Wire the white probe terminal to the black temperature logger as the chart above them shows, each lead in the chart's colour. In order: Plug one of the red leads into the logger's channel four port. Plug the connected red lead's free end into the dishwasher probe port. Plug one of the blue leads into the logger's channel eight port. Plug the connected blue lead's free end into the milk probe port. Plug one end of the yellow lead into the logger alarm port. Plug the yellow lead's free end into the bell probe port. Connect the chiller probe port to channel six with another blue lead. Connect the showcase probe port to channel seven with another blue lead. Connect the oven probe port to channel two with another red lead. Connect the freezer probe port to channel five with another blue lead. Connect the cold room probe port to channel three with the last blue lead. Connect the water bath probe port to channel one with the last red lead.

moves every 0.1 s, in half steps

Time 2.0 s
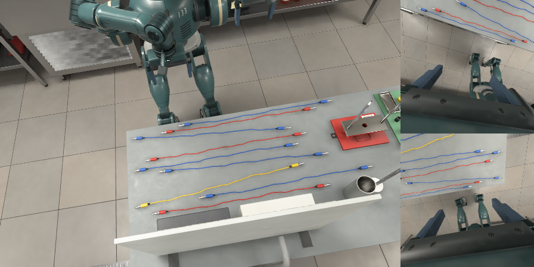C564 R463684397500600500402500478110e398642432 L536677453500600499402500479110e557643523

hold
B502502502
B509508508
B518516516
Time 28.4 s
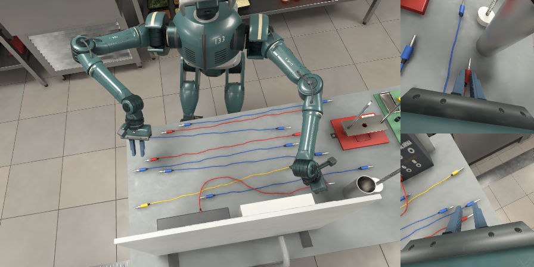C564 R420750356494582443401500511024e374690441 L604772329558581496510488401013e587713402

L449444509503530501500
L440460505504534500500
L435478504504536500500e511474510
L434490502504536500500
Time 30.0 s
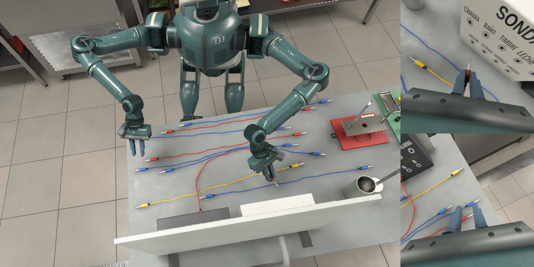C564 R420750356494582443401500511024e374690441 L548759331531582452418498443013e588701405

L431492501503538498500e482484492
L432494496501538497500e481490491
L436498489501536497500e480498489
L441506474502536499500e480504489
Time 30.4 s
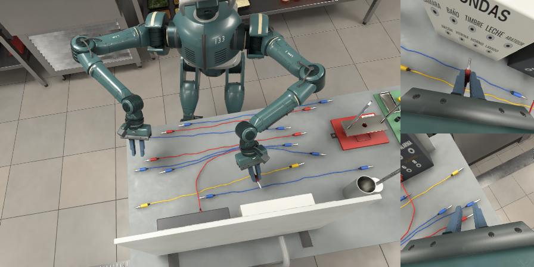C564 R420750356494582443401500511024e374690441 L534758329519582446406500467013e584699403

L449514460500536500500
L465538460498528501500
L479554468498518501500
L493550476
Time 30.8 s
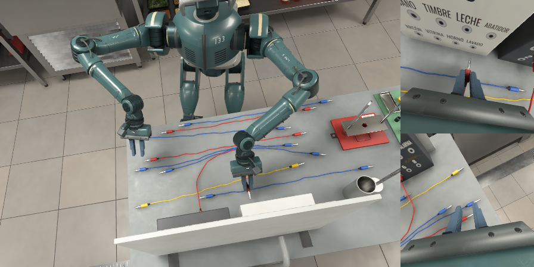C564 R420750356494582443401500511024e374690441 L527767321509582443401500484013e579703399

L501532481500502500500
L503516489
L501506495
hold
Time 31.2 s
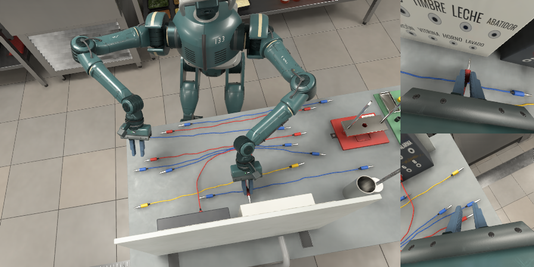C564 R420750356494582443401500511024e374690441 L528770319509582443401500485013e578706398

hold
L501496486
L501492474500498500500
L501492469
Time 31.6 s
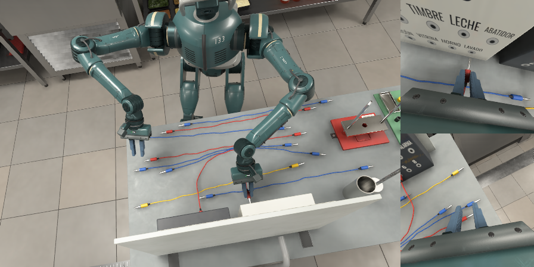C564 R420750356494582443401500511024e374690441 L528769316510582443401500484013e576706398

L503496473
L505500474
L504500472
L504500467
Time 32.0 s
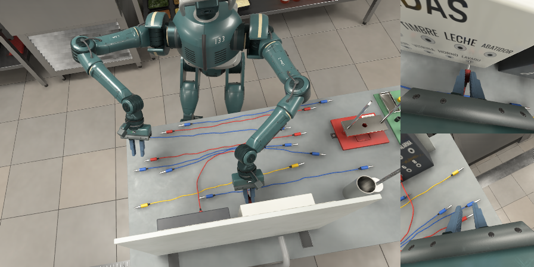C564 R420750356494582443401500511024e374690441 L528769310510582444401500484013e573708396

L506498466
L505498462
L506498459
L505496462
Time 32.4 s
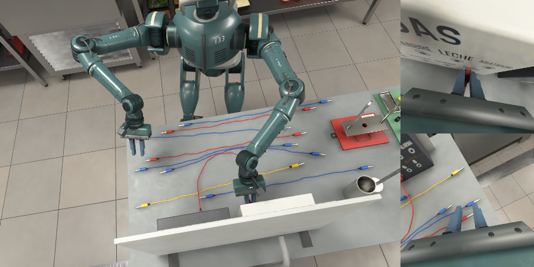C564 R420750356494582442401500511024e374690441 L529769306509583446401501484013e568709395

hold
hold
hold
L502496492
L500496500
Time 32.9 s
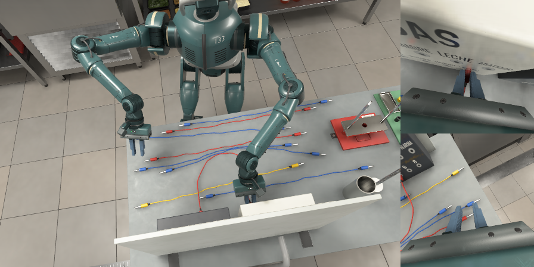C564 R420750356494582442401500511024e374690441 L529769306510583446401501484013e568709395

L499496503
hold
hold
L498494501500500500512
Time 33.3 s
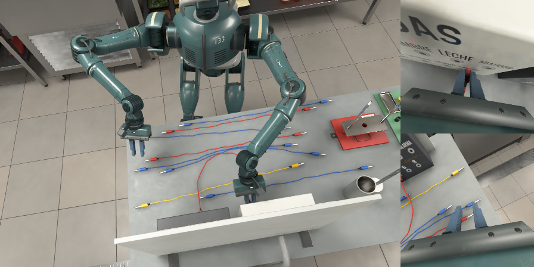C564 R420750356494582443401500511024e374690441 L529769306509582444401500484013e569709395

hold
hold
hold
R500500500500502500500 L501502502
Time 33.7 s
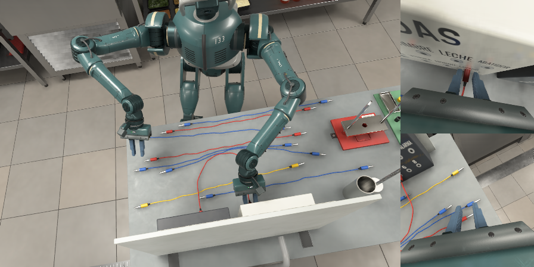C564 R420750356494582443401500511024e374690441 L529768306509582444401500484025e569709395

R498500501500510500500 L500494507
R497500502500518500500 L499484514
R497500502500528500500 L498474524
R495500503500534500500 L499470533500502500500
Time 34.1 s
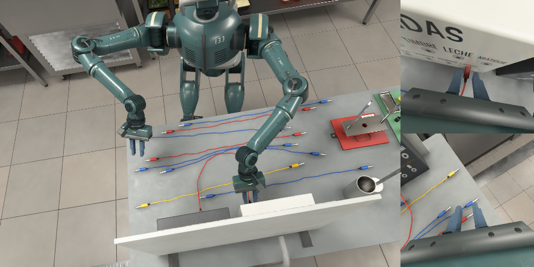C564 R420750356487582444403500523024e375689439 L529765309509582444401500484025e572707396

R495498503500538500500 L501470541500506500500
R496498505500538500500 L505474548500508500500
R496500505500538500500 L508478553500510500500
R494500506500538500500 L510480557500512500500
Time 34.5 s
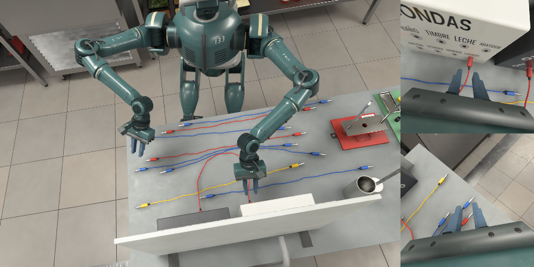C564 R419750357472582450413500548024e380688434 L530759318506582443401500489025e581702400

R494498506500538500500 L511482558501514502500
R496498505500538500500 L509480559501514502500
R496500505500538500500 L509480559502514499500
R494500506500538500500e531490477 L508480558502514499500
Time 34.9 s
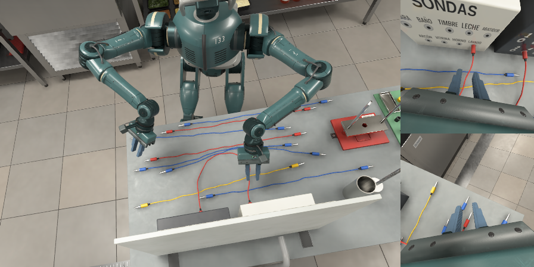C564 R417750358460582459429500571024e386687429 L532755331500582442400500499025e592700407

R495500508500538500500 L508480558500514500500
R497498506498538501500 L510480557500514500500e539488535
R499500505500532500500 L508484549500510500500
R498502504500524500500 L505488536501508502500
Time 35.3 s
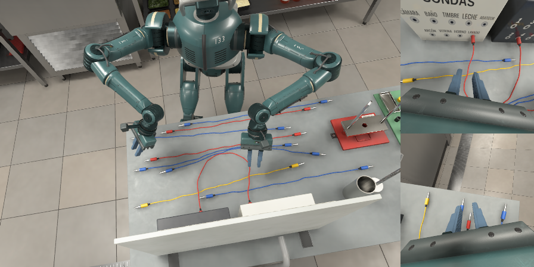C564 R417750359450582471450500587024e391686425 L534751342495581442400500509025e600698414

R499500503500512500500 L503494521
L502498508502502499500
hold
R499500498500500500500
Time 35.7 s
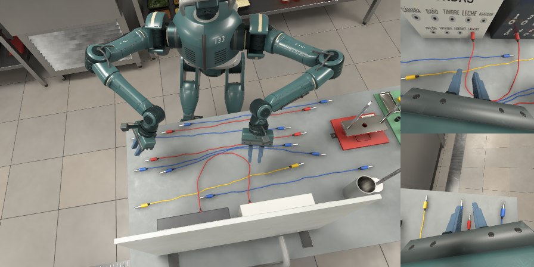C564 R416750360449582474455500589024e392686424 L534750345494582443401500511025e602698416

hold
B500500501
B500502508
B500506521
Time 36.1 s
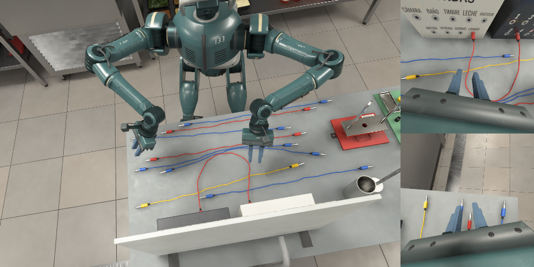C564 R417750359449582474455500589024e393686423 L535750345495582443401501510025e602698416

R503500501 B501510536
B501514549
B501518560
B500520568
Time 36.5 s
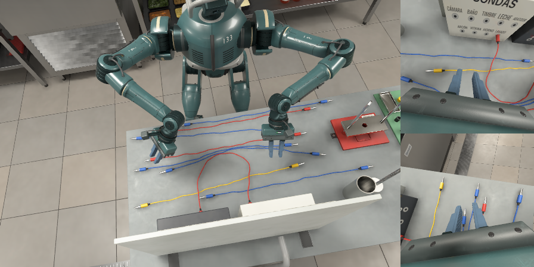C564 R441751349453582467443500582024e408686410 L559750351502582443400501497025e616698431

B500521574
B500521575
B500521573
B500519568
